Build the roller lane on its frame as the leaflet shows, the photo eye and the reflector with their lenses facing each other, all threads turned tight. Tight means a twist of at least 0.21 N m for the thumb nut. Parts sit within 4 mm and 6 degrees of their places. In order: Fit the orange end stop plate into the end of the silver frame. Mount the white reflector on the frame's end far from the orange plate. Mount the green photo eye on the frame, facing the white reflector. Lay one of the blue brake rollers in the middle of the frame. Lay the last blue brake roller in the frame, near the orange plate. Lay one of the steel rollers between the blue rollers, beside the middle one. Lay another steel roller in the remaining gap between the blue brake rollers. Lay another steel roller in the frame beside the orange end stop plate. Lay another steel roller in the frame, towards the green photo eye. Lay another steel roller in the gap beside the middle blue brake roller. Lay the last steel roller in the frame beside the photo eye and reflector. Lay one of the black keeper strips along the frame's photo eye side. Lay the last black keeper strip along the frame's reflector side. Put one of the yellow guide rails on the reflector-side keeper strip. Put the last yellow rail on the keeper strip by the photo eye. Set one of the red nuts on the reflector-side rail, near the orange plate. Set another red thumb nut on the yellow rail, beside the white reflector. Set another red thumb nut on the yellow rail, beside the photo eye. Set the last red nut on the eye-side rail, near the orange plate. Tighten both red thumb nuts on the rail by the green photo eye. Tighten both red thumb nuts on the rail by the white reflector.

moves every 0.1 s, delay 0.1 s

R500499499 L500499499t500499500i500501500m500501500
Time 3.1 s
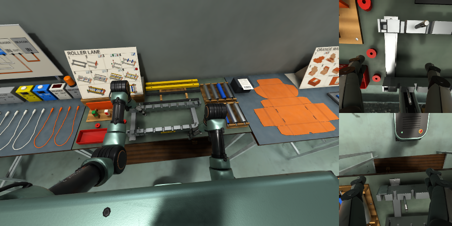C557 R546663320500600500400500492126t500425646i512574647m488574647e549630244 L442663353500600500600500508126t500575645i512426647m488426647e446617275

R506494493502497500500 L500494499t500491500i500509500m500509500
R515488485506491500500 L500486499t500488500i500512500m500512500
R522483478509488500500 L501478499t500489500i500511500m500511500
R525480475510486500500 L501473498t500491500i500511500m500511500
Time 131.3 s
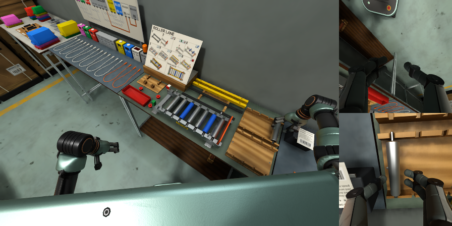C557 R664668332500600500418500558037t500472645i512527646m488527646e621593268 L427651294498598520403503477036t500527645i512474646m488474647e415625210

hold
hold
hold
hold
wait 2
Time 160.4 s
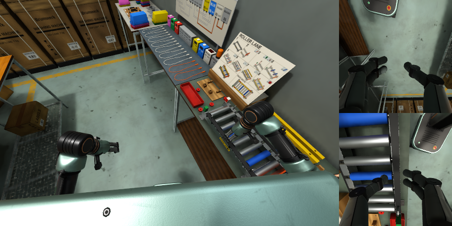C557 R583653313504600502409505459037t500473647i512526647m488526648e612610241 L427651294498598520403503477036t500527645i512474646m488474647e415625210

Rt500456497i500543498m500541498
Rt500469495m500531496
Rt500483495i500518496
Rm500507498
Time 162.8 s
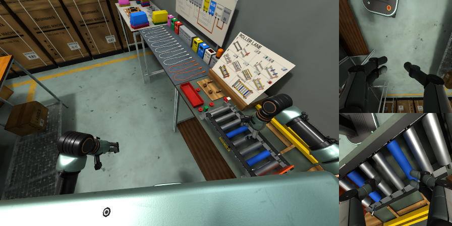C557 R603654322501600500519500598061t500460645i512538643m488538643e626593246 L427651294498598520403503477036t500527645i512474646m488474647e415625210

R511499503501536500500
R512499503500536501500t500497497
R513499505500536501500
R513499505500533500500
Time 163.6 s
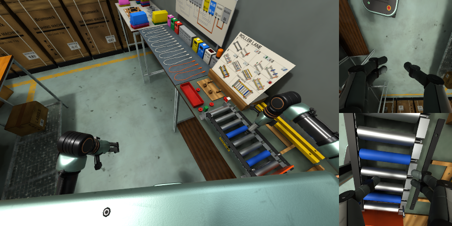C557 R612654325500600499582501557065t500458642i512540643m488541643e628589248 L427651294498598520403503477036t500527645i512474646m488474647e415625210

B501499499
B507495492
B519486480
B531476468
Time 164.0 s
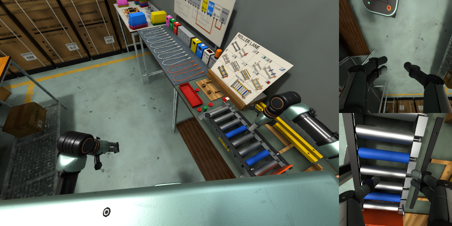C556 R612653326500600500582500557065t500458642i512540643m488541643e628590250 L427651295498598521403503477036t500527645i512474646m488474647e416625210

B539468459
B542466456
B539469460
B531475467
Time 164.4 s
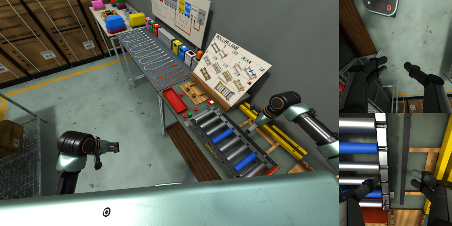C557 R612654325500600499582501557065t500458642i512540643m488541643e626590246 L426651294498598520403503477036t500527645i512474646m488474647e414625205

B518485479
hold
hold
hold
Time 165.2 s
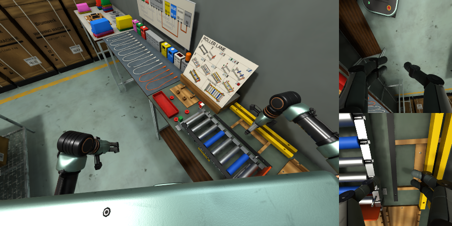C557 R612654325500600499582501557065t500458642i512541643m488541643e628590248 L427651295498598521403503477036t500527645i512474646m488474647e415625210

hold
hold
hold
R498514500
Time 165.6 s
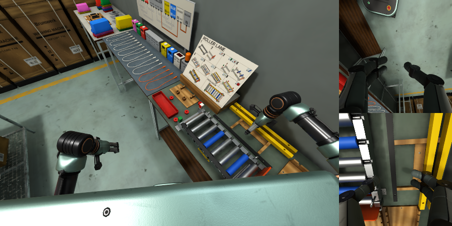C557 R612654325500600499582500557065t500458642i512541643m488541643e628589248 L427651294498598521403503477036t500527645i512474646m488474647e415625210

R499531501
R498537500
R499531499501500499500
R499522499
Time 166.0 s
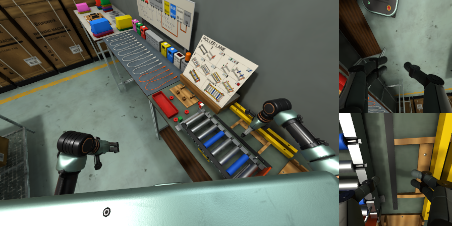C557 R611666325500600499582501557065t500458642i512541643m488541643e622599247 L426651294498598520403503477036t500527645i512474646m488474647e415625210

R499513498
R499508499
R500506499
R500503500
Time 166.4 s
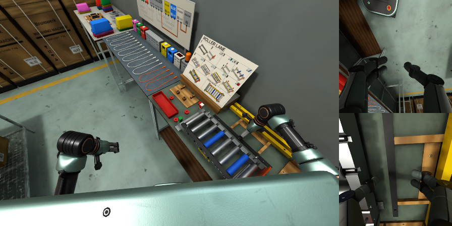C557 R611672326500600500582500557065t500458642i512541643m488541643e618605247 L427651294498598521403503477036t500527645i512474646m488474647e415625210

hold
hold
hold
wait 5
R500500498t500504495i500493490m500493490
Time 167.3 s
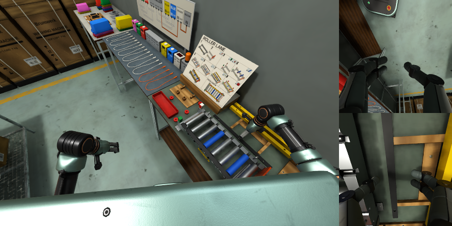C557 R611673326500600500582500557065t500458642i512541643m488541643e617605247 L427651294498598520403503477036t500527645i512474646m488474647e415625210

R500501498t500511489i500489488m500489488
Rt500511488i500489489m500489489
R499501499t500508492i500491495m500491495
R499501499i500498498m500498498
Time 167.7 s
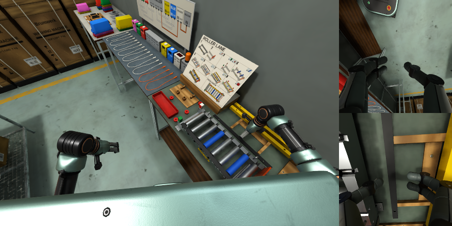C557 R611673325500600500582500557044t500469631i512529631m488529631e617605247 L427651294498598520403503477036t500527645i512474646m488474647e415625210

R500501499t500502499i500497500m500497500
R500501499t500501502i500499500m500499500
R500501498t500496504i500496499m500496499
R499501498t500503500i500499500m500499500
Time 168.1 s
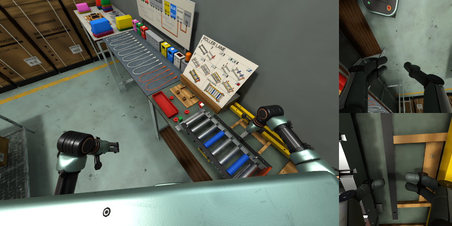C557 R611674325500600500582500557038t500471630i512526631m488526631e616606247 L427651294498598520403503477036t500527645i512474646m488474647e415625210

R500501498500500501500i500499500m500499500
R500500499
hold
hold
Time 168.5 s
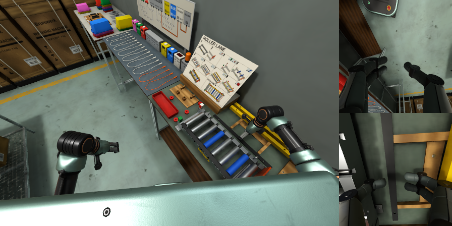C557 R612675325499600500582501557034t500474630i512525630m488525630e616606246 L427651294498598520403503477036t500527645i512474646m488474647e415625210

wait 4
R497506498
R496513497
R496517496
R498516497
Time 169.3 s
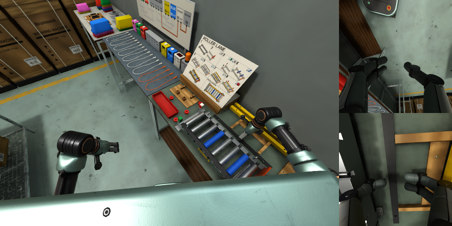C557 R611678325499600500582501557034t500474630i512525631m488525631e614608246 L427651294498598520403503477036t500527645i512474646m488474647e415625210

R499515498
R498514499
R498509498
Rt500499500
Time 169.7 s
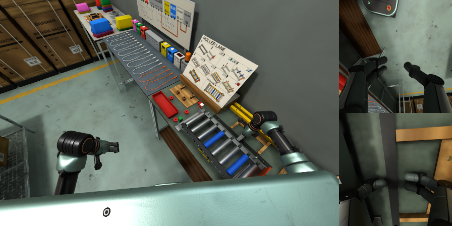C557 R610685324499600499582501557033t500474630i512525631m488525631e610612247 L426651294498598520403503477036t500527645i512474646m488474647e415625210

hold
hold
Rt500504500i500495500m500495500
hold
R499499498t500504500i500495500m500495500
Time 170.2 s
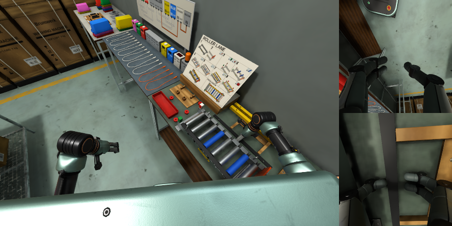C557 R610686324499600499582501557030t500476630i512523631m488523631e610612246 L427651294498598520403503477036t500527645i512474646m488474647e415625210

Rt500498500i500495500m500495500
Ri500495500m500495500
Ri500495500m500495500
Rt500498500i500495500m500495500
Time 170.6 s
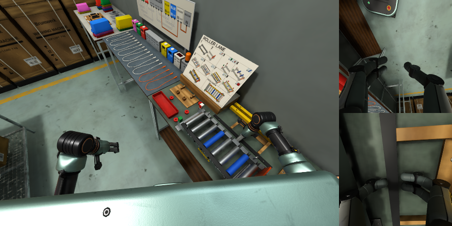C557 R610686324499600499582501557024t500476630i512517631m488517631e610612246 L427651294498598520403503477036t500527645i512474646m488474647e415625210

Ri500495500m500495500
Ri500495500m500495500
Ri500495500m500495500
Ri500495500m500495500
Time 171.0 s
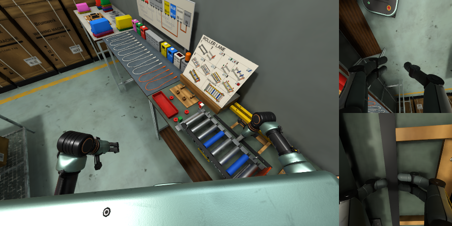C557 R610686324499600500582501557018t500476629i512512631m488512631e610612246 L426651294498598520403503477036t500527645i512474646m488474647e415625210

Rt500503500i500499500m500499500
Rt500507498i500498498m500498498
Ri500499498m500499498
R499499498t500505498i500498498m500498498
R499497498
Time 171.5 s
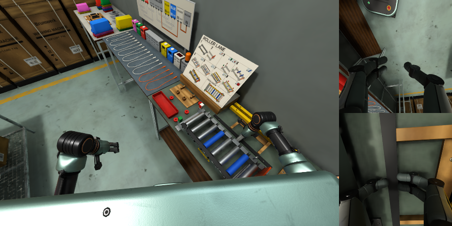C557 R610685325499600500582501557016t500478630i512511630m488511630e610612247 L427651294498598521403503477036t500527645i512474646m488474647e415625210

R499495498
R499492499
R499483499
R499472499t500505497i500496498m500496498
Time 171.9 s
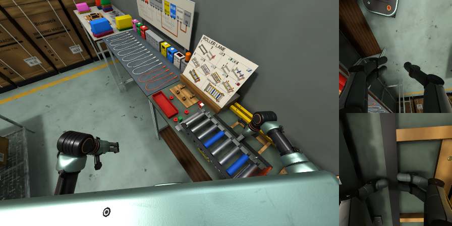C557 R610683324499600500582501557016t500478630i512511630m488511630e611611246 L426651294498598520403503477036t500527645i512474646m488474647e415625210

R498462499t500506497
R497454500t500508497i500494498m500494498
R494452501
R489453501t500509496i500493497m500493497
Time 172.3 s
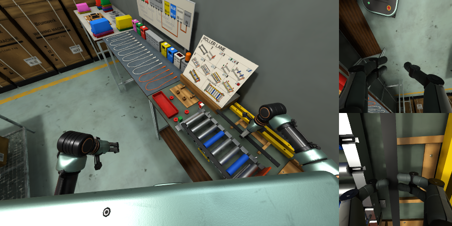C557 R609667325500600500582500557015t500478630i512511631m488511631e619603246 L427651294498598520403503477036t500527645i512474646m488474647e415625210

R479462504
R466476506t500510495i500492496m500492496
R464491507500501501500
R471502505t500511494i500491496m500491496
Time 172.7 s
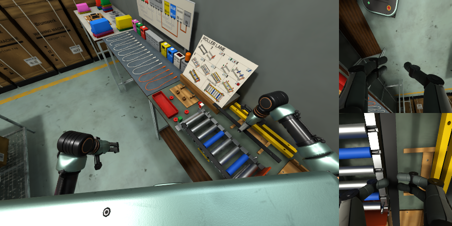C557 R599654327499600500582501557015t500478631i512511631m488511631e620601250 L426651294498598520403503477036t500527645i512474646m488474647e415625210

R481508503
R492509500
R499506499
hold
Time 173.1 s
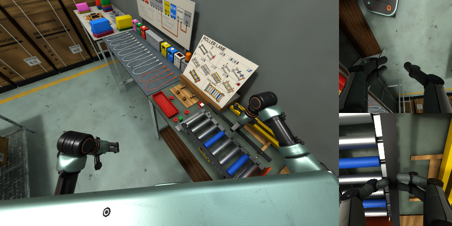C557 R593657328499600500583501556015t500478631i512511632m488511632e611610251 L427651294498598520403503477036t500527645i512474646m488474647e415625210

hold
hold
hold
hold
hold
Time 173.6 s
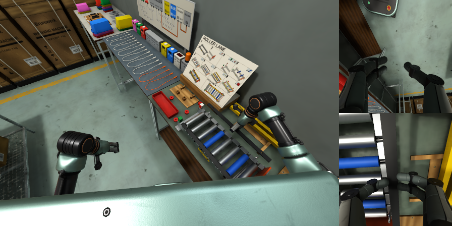C557 R593658328499600500583501556015t500478631i512511632m488511632e611611251 L427651294498598520403503477036t500527645i512474646m488474647e415625210

hold
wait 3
R494499495
R489500491500499500500
R488500491
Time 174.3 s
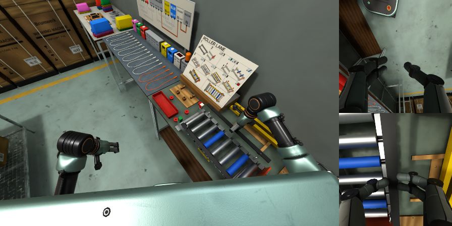C557 R591658327499600500582501557015t500478631i512511632m488511632e610611251 L427651294498598520403503477036t500527645i512474646m488474647e415625210

R490500492
R494500495
R496501497
R498502498t500512493
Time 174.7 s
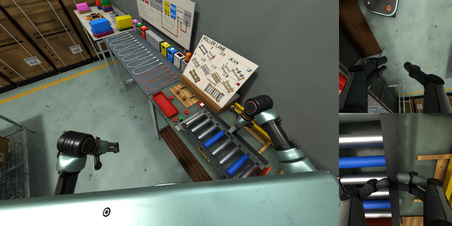C557 R588658325499600500582501557015t500478631i512511632m488511632e609613249 L427651294498598521403503477036t500527645i512474646m488474647e415625210

R499502498
R501501499
R502501499
R501500500
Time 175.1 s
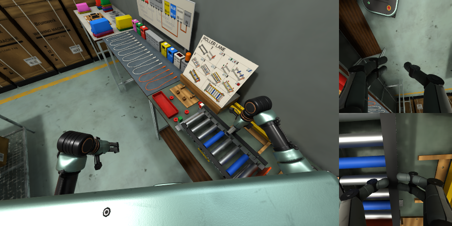C557 R588659325499600500582501557015t500478631i512511632m488511632e608613248 L427651294498598520403503477036t500527645i512474646m488474647e415625210

R499500500
R497500500
R498500499
R498500498500500501500
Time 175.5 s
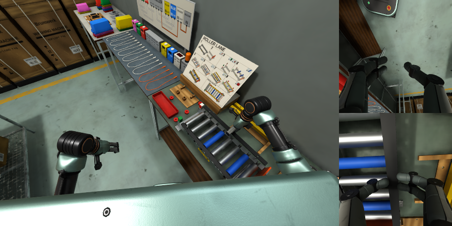C557 R588660325499600500582501557015t500478631i512511632m488511632e607614249 L427651294498598520403503477036t500527645i512474646m488474647e415625210

R499500497
R501500498
R502499499
R501500499
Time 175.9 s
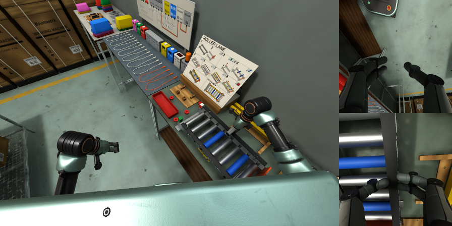C557 R588660324498600500582502557015t500478631i512511632m488511632e608614248 L427651294498598520403503477036t500527645i512474646m488474647e415625210

R499500499
hold
hold
hold
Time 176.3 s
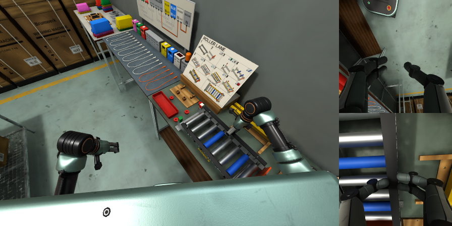C557 R588661324498600500582502557015t500478631i512511632m488511632e608614248 L427651294498598520403503477036t500527645i512474646m488474647e415625210

R499502499
R499506499
R500509499
R500511499
R500512499
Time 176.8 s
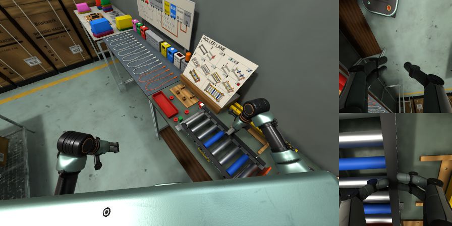C557 R588663325498600500582502557015t500478631i512511632m488511632e606615248 L427651294498598521403503477036t500527645i512474646m488474647e415625210

R499513499
R499510499
R500507499
R500503499
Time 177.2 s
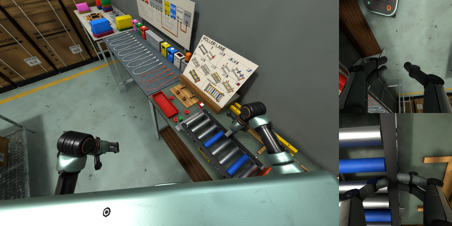C557 R588669325498600499582502557015t500478631i512511632m488511632e603617247 L427651294498598520403503477036t500527645i512474646m488474647e415625210

hold
hold
hold
Rt500509495i500494497m500494497
R500498499t500503498i500498499m500498499
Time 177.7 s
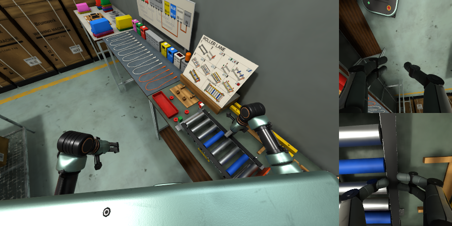C557 R588670325498600500582502557015t500478631i512511632m488511632e603617247 L427651294498598520403503477036t500527645i512474646m488474647e415625210

Rt500499500i500501500m500501500
R500499499t500498500i500502500m500502500
Rt500496500i500504500m500504500
Rt500493500i500511500m500511500
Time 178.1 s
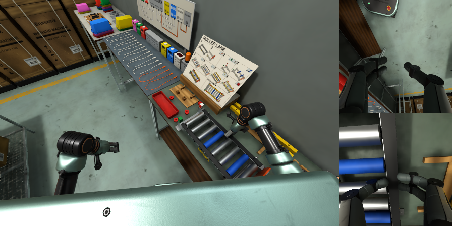C557 R588670325498600500582502557017t500477631i512512632m488512632e603617247 L427651294498598520403503477036t500527645i512474646m488474647e415625210

Rt500493500i500513499m500513499
Rt500499499
hold
R500496499i500502500m500502500
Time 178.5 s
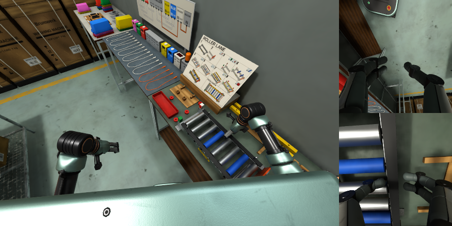C557 R588670325498600500582502557034t500472630i512524631m488524631e603617247 L427651294498598520403503477036t500527645i512474646m488474647e415625210

R499485499
R499473499t500501500 L500499499
R500462499
R500459499
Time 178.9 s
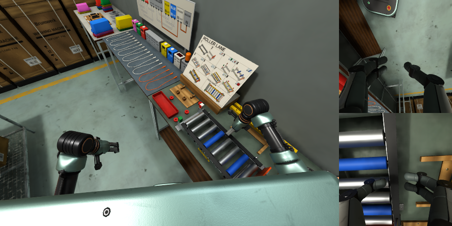C557 R588662325498600500582502557034t500474630i512525631m488525631e606615248 L427651294498598520403503477036t500527645i512474646m488474647e415625210

R500473499
R500489499
R500499499499500500500
hold
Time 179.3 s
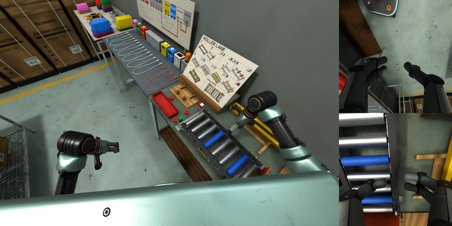C557 R588653325498600500582502557033t500474630i512525631m488525631e611610250 L427651295498598520403503477036t500527645i512474646m488474647e415625210

hold
hold
Rt500494506i500506505m500506505
Rt500481514i500521514m500521514
Rt500462517i500538516m500538516
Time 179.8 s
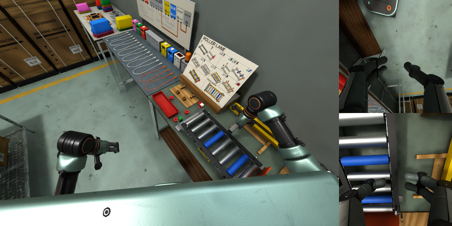C557 R588653325498600499582502557039t500472633i512527634m488527634e611611251 L427651294498598521403503477036t500527645i512474646m488474647e415625210

Rt500462511i500542510m500542510
Rt500468503
Rt500483498i500515499m500515499
hold
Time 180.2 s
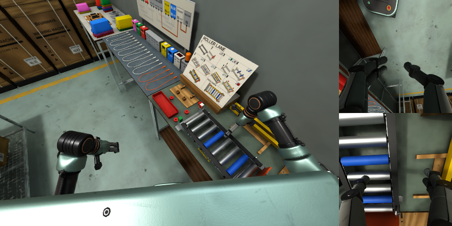C557 R588653325498600499582502557125t500429647i512571647m488571647e611611251 L427651294498598520403503477036t500527645i512474646m488474647e415625210

Rt500498499
R501499499t500504500i500495500m500495500
R510499502t500512500i500488500m500488500
R520499505t500512500i500488500m500488500
R525499508t500510500i500489500m500489500
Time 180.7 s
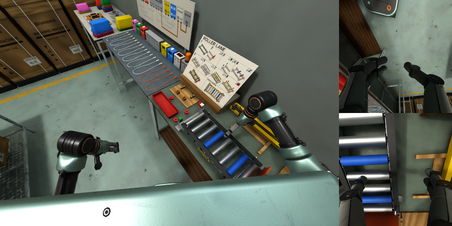C557 R590653325498600499582502557122t500430646i512569647m488569647e612609251 L427651294498598520403503477036t500527645i512474646m488474647e416625210

R527499508t500507500i500489500m500489500
R528499508t500506500i500489500m500489500
R528499508t500506500i500489500m500489500
R529499509501500499500t500506500i500489500m500489500
